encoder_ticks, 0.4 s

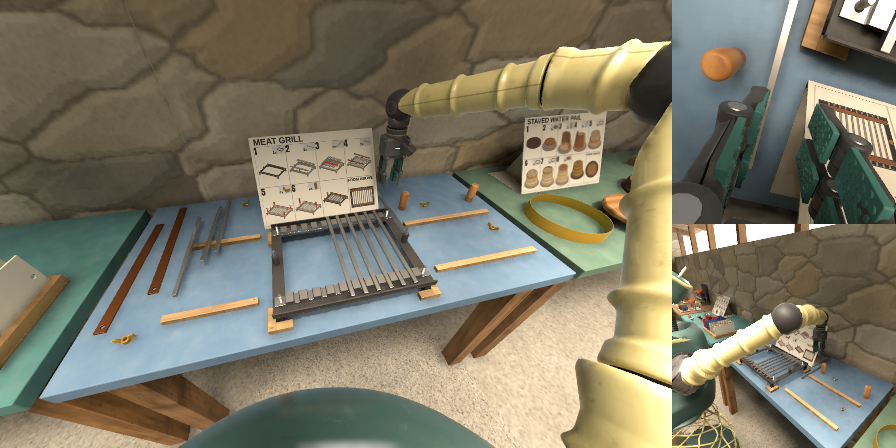R joints 128 30 45 86 -53 -73 24, 837 -199 131, -1 1 -100, -21 98 1, 34. Torso joints 465. Base. Head -1 41. Camera 135 -2 522, 76 -1 -65, -2 -100 0
3509,2386,2563,3021,1444,1212,2326,34,465,0,0,2048,2036,2509

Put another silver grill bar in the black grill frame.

3454,2372,2558,2965,1427,1237,2296,34,465,0,0,2048,2037,2509
